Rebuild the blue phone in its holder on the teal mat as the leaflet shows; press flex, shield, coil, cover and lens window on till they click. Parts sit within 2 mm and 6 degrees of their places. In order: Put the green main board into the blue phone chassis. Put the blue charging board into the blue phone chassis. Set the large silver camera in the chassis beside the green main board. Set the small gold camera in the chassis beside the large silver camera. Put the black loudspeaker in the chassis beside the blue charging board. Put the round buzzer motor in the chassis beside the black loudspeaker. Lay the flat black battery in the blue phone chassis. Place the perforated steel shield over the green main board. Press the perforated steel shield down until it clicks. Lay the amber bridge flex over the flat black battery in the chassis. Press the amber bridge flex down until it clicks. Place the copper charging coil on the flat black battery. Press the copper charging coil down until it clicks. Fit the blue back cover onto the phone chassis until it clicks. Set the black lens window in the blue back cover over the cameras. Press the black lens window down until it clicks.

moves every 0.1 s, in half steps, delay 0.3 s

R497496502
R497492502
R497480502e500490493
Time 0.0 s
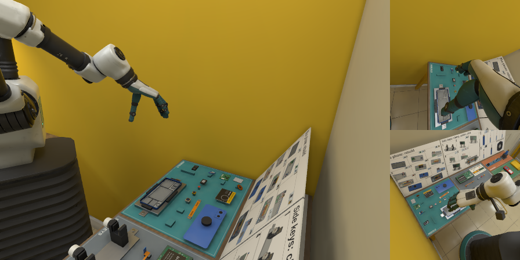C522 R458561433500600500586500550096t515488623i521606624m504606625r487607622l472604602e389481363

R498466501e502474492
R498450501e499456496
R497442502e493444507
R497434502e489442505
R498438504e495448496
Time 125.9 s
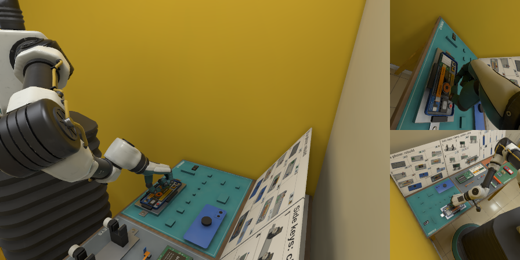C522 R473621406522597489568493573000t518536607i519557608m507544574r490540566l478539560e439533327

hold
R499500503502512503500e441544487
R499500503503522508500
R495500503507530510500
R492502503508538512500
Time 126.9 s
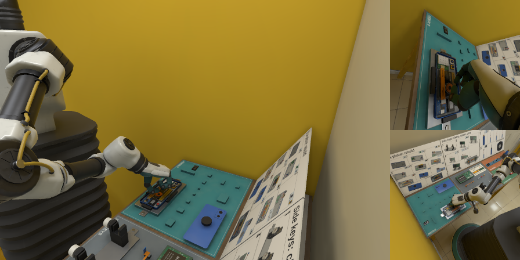C522 R471622406508599492589496546000t518536607i519557608m507544574r490540566l478539560e412556328

R498514501505518504500
R498512501
R498512501
R500514500t500499500
R501518502t500502500i500498500m500500498r500500499l501500499
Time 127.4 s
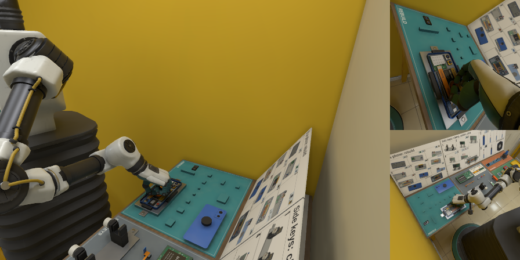C522 R470625406500600500598500520000t517536606i519557607m507544574r490540566l478539560e404564333

R500518500t501502500i500498500m500500497r500500497l501500497
R500518500m500500497
Rm500500497r500500497l500500497
R499510498m500500497r500500497
R499502498m500500497l500500498
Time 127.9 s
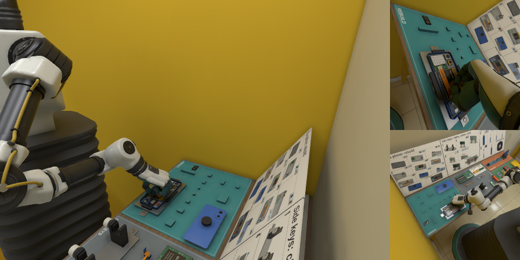C522 R470626406501600501598499520000t517537604i519557605m507544572r490540564l479539558e403565334

R497494499
R499486498m500500497r500501498l501501498
R499476496t500501500i500499501
R502468492t500498501i500502501m499501504r500500504l500500503
R504466488499500498500m499500507l500500504
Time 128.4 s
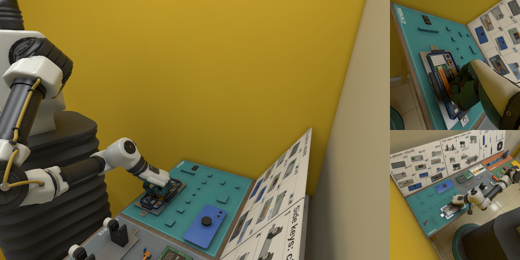C522 R470626406500600500598500520000t518538605i519556606m507544568r490540561l478540555e405563332

R503470493r500500504l500500503
R500480500m500499503r500500502l500500502e614402490
Rm500500502r500500502e564448502
Re526480502
hold
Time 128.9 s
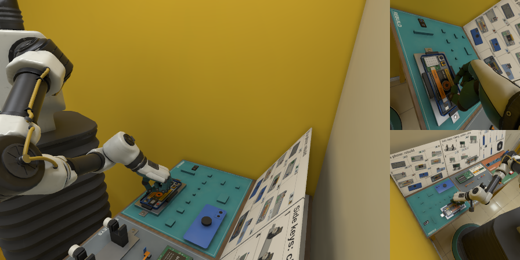C522 R470620403501600500598499520000t518536606i519558607m506544573r490540564l478540558e423545325

Rl501499501
hold
Ri499500501
Rt500498503i499503505m500500502
Rt500489512i498516514m499501515
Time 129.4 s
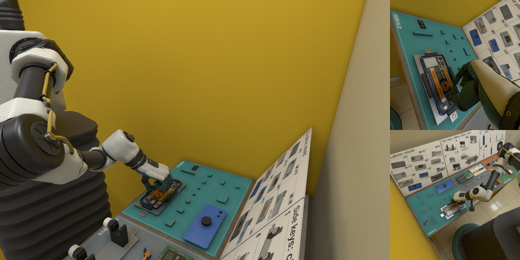C522 R470618403501600500598499520000t518536606i519558607m506544574r490540566l478540559e431539325

Rt500473518i499531517m499519539
Rt498460513i504539510m499552546
Rt499468505i506527502m501555532
Rt498480499i505511499m501536510
R499500506i503505498m501516499
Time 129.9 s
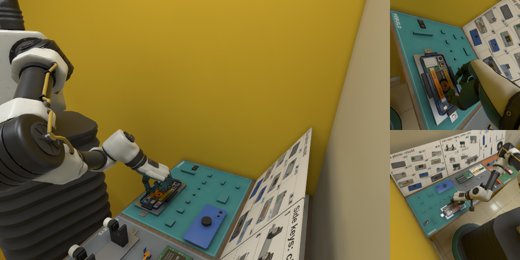C522 R470618403501600500598499520037t518516623i517584626m505552606r490540566l479539560e431539325

Rt499496499m501509499
Ri501503499
B499501499
B494507492
B485516481
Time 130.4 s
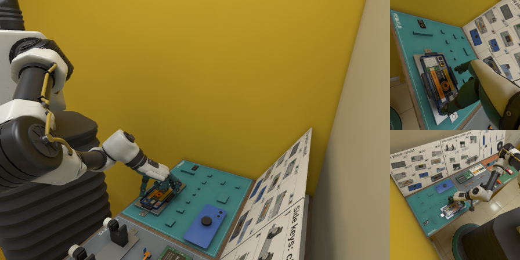C522 R470619403501600500598500520096t515488623i523602625m506605625r490540566l479539560e430540325

R492496506500500500500 B476525470
B472531463
B472531463
B476526469
B485516480
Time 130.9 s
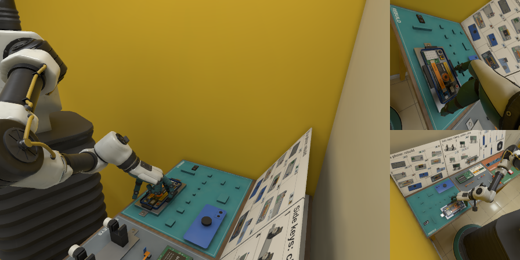C522 R459619397500600500599500514096t515488623i524605624m507606625r490540566l479539560e410539321

hold
hold
hold
hold
hold
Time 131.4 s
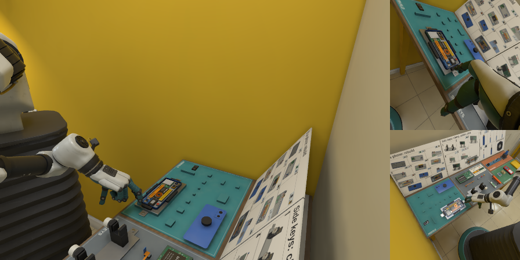C522 R443618390501600500600499506096t515488623i524605624m507606625r490540566l479539560e395539318

hold
hold
hold
hold
hold
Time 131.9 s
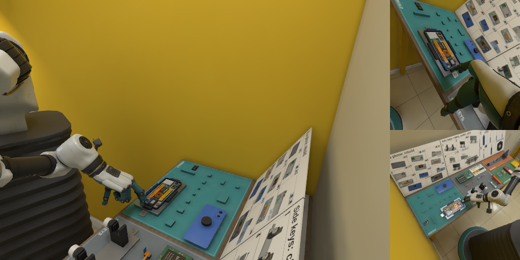C522 R443618390500600500600500506096t515488623i524605624m507606625r490540566l479539560e394539318

hold
R509492503496504501500t500509501i500490501m500491500e552470506
R514490503494504499500t500511501i500488501m500488500e569462509
R515492504494502499500t500514501i500488500m500489500
Rt499513500i500490500m500488500
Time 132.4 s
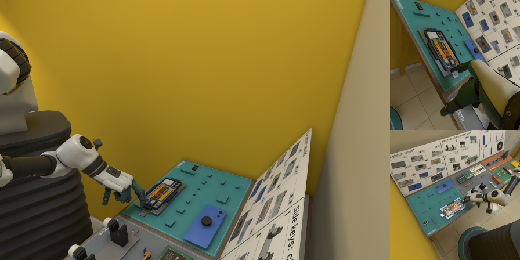C522 R444618390500600500600500506096t515488623i524605625m507606625r490540566l479539560e397538318

Rt499513500i500489500m500488500
Rt500513500i500489500m500488500
Rt500512500i500489500m500488500
R499500506t500510500i500488500m500488500
Rt500509500i500489500m500488500
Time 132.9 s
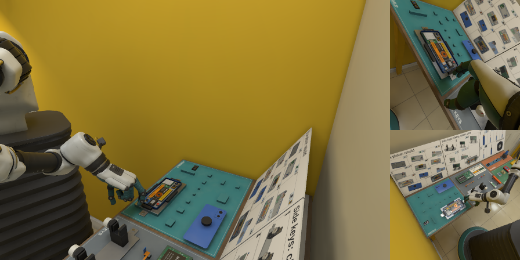C522 R446617389500600497600500504063t515508624i524586626m507587626r490540566l479539560e403534319

Rt500507500i500494500m500494500
Rt500503500i500497500m500496500
Rt500500499i500498500
R510498500497504499500t501504499i500496499m500496499r500501498l500500499e463538499
R523496499493506500500t500503499i500498499m500498499r500500499e428580505
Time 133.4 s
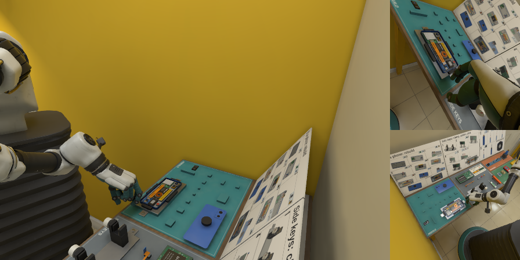C522 R446617389500600497600500504030t515524625i524569626m506569626r490540566l479539560e404534319

R535496498488510501500t500505499i500498499m500498499r500500498l500500498e432594517
R544496497488510501500t500499501i500502501m500501501r500500501l500500501e471578525
R568496490486516500500i500502501m500502501e511560534
R593492483484522501500t500498501e537554540
R606490479484526501500e552546545
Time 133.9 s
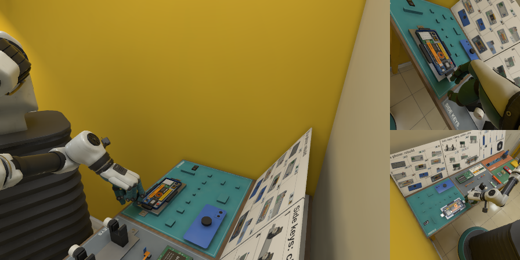C522 R451617388500600492600500500022t515528623i524565625m506566625r490540565l479539558e393549322

R610490476488528501500e555536545
R609490475494528499500e556524540
R609490472502526499500e556518537
R607492473505526497500e549512537
R609492472511526495500e546512536
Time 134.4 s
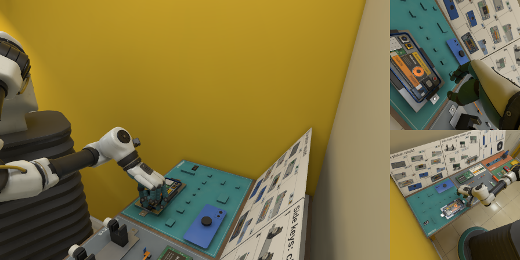C522 R473616383496598482598501481026t515526624i524567626m506568626r490540566l479539560e404560332

R604498471516526492500
R596498471518524490500
R574506477517520489500
R553510486515514490500
R527506494
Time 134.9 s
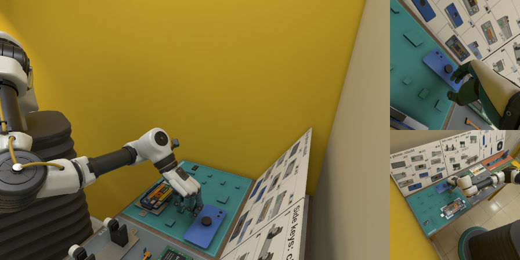C522 R497615376494599490592501462026t515526624i524567626m506568626r490540566l479539560e413562340

R509500499
hold
hold
hold
hold
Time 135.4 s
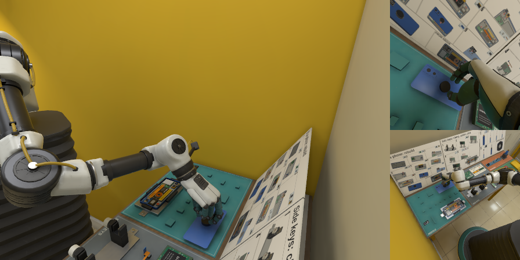C522 R509617373499600500588501453026t515526624i524567626m506568626r490540566l479539560e417564344

hold
R496496501
R496494501
hold
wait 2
R506506508
